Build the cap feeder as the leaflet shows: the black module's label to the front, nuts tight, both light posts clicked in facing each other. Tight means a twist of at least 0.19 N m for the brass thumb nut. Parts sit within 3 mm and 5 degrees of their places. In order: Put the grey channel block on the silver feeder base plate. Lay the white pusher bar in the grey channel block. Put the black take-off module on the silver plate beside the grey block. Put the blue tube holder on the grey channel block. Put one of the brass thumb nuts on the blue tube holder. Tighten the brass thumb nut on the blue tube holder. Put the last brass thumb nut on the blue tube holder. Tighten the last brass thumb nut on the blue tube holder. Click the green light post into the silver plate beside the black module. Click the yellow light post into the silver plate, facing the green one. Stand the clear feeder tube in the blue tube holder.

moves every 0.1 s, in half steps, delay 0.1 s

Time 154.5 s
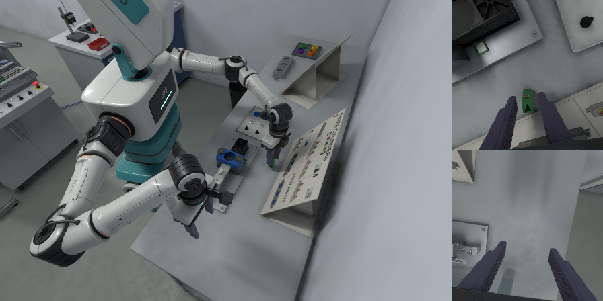C551 R477669320500600500454500411073e411623293 L543707404500600500571500571037e505636469

hold
hold
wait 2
L500498500
L500486500
L500474500
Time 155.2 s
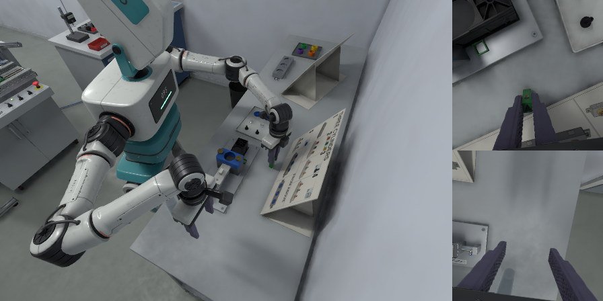C551 R477669320500600500454500411073e411623293 L542707404500600500571500571015e505636469

L500470500
L500476500
L500486500
hold
hold
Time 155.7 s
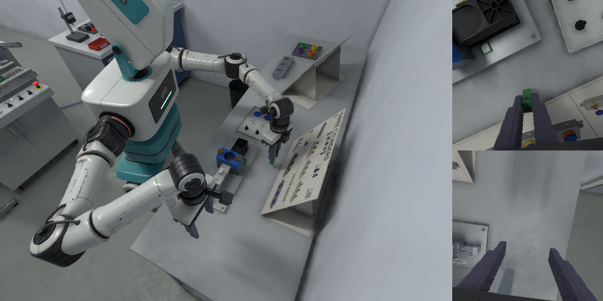C551 R477669320500600500454500411073e411623293 L543701404500600500571500571015e505633469

hold
L488482503500494500500
L473462506500490500500
L445452510500484500500
L419454514500476500500
